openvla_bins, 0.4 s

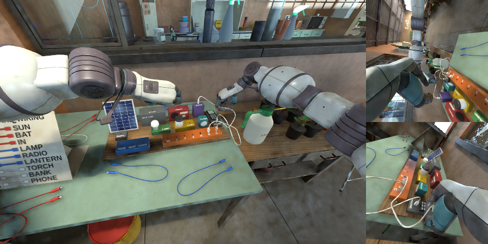R 241 -69 798, 1 75 66, -100 -5 7, 0, tips 24 48 133, 28 64 135, 9 56 80. L -50 -75 494, 15 5 99, -99 4 15, 11, tips 22 -36 153, 24 -81 155, 9 -54 92. Base. Camera 575, 0 -75 -66

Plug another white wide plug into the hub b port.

134 135 141 127 130 128 1 128 128 128 128 128 128 128 128 128 128 128 128 128 128 128 25 128 128 128 128 128 128 128 128 128 128 128 128
